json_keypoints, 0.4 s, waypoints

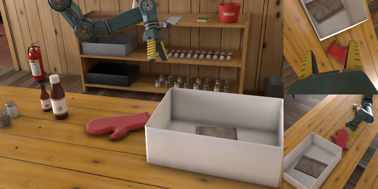R 394 10 281, 28 -35 -89, -18 -93 32, 92. Base. Camera 767 -1202 748, -32 84 -44, 94 33 -6
{"arm": {"points": [360.7, 52.1, 388.2, 403.9, 61.7, 263.4, 384.2, -42.6, 298.6]}, "base": [0.0, 0.0, 0.000]}

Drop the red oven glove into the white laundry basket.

{"arm": {"points": [360.7, 52.0, 380.2, 403.9, 61.7, 255.4, 384.2, -42.6, 290.6]}, "base": [0.1, -0.3, 0.000]}
